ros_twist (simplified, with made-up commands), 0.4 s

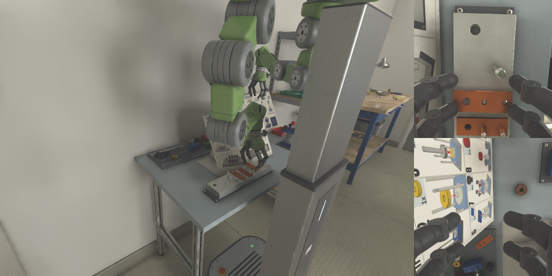R 482 -431 290, 0 0 -100, -100 3 0, 44, tips 18 -31 146, 18 30 146, -18 30 146, -18 -30 146. L 158 -32 74, 0 -18 -98, -100 1 0, 53, tips 19 35 147, 18 -34 146, -18 -36 147, -18 36 147. Base. Camera -329 688 551, 69 -60 -40, -64 -77 4

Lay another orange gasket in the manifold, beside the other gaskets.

right_twist: {linear: {x: 0.000, y: 0.000, z: 0.000}, angular: {x: 0.00, y: 0.00, z: 0.00}}
right_gripper: {position: 0.045}
right_thumb: {thumb_x: 0.000, thumb_y: 0.000, thumb_z: 0.000}
right_index: {index_x: 0.000, index_y: 0.000, index_z: 0.000}
right_middle: {middle_x: 0.000, middle_y: 0.000, middle_z: 0.000}
right_ring: {ring_x: 0.000, ring_y: 0.000, ring_z: 0.000}
left_twist: {linear: {x: 0.000, y: 0.000, z: -0.003}, angular: {x: 0.00, y: 0.00, z: 0.00}}
left_gripper: {position: 0.053}
left_thumb: {thumb_x: 0.000, thumb_y: 0.000, thumb_z: 0.000}
left_index: {index_x: 0.000, index_y: 0.000, index_z: 0.000}
left_middle: {middle_x: 0.000, middle_y: 0.000, middle_z: 0.000}
left_ring: {ring_x: 0.000, ring_y: 0.000, ring_z: 0.000}
cmd_vel: {linear: {x: 0.000, y: 0.000}, angular: {z: 0.000}}
